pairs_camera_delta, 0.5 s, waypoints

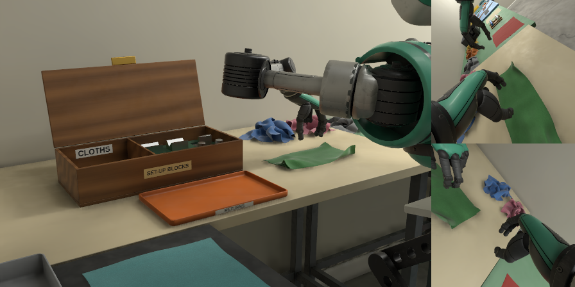R 489 -102 1524, 3 96 27, -78 -15 60, 35, tips 15 22 124, 23 72 125, 6 72 125, -10 40 66, -21 40 59. L 276 -28 1412, 2 96 28, -83 17 -54, 55, tips 15 -12 124, 24 -82 125, 6 -82 125, -10 -40 66, -21 -39 60. Base. Camera 434, -1 -96 -27

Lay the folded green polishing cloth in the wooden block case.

R: position x=+0 y=+0 z=+0 thumb thumb_x=+0 thumb_y=+0 thumb_z=+0 index index_x=+0 index_y=+0 index_z=+0 middle middle_x=+0 middle_y=+0 middle_z=+0 ring ring_x=+0 ring_y=+0 ring_z=+0 little little_x=+0 little_y=+0 little_z=+0 | L: position x=+6 y=+57 z=+14 rotation rx=+0.3 ry=+1.0 rz=-0.2 grip=-2 thumb thumb_x=+0 thumb_y=-1 thumb_z=+0 index index_x=+0 index_y=+1 index_z=+0 middle middle_x=+0 middle_y=+1 middle_z=+0 ring ring_x=+0 ring_y=+0 ring_z=+0 little little_x=+0 little_y=-1 little_z=+0
